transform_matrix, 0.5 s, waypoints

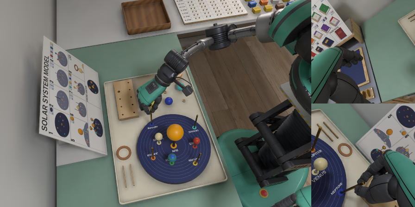R 588 -203 124, 3 1 -100, 99 16 3, 0, tips 15 38 125, 16 54 126, 6 44 68, -10 41 61, -22 40 55. L 404 252 320, 0 0 -100, -100 -1 0, 96, tips 15 12 123, 21 -106 124, 4 -106 125, -12 -107 122, -28 -104 102. Base. Camera 717 257 911, -17 -52 -84, -94 34 -2
right matrix: -0.159 0.987 0.029 0.588 0.987 0.159 0.013 -0.203 0.009 0.031 -0.999 0.124; gripper: 0.000; thumb: 0.015 0.038 0.125; index: 0.016 0.054 0.126; middle: 0.006 0.044 0.068; ring: -0.010 0.041 0.061; little: -0.022 0.040 0.055
left matrix: 0.011 -1.000 0.001 0.404 -1.000 -0.011 -0.005 0.252 0.005 -0.001 -1.000 0.320; gripper: 0.096; thumb: 0.015 0.012 0.123; index: 0.021 -0.106 0.124; middle: 0.004 -0.106 0.125; ring: -0.012 -0.107 0.122; little: -0.028 -0.104 0.102
base: 0.000 0.000 0.000

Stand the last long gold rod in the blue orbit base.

right matrix: -0.147 0.989 0.023 0.588 0.989 0.146 0.013 -0.203 0.009 0.024 -1.000 0.119; thumb: 0.016 0.043 0.123; index: 0.017 0.048 0.124; ring: -0.010 0.040 0.061; little: -0.021 0.040 0.055
left matrix: 0.000 -1.000 0.000 0.404 -1.000 0.000 -0.001 0.252 0.001 0.000 -1.000 0.320
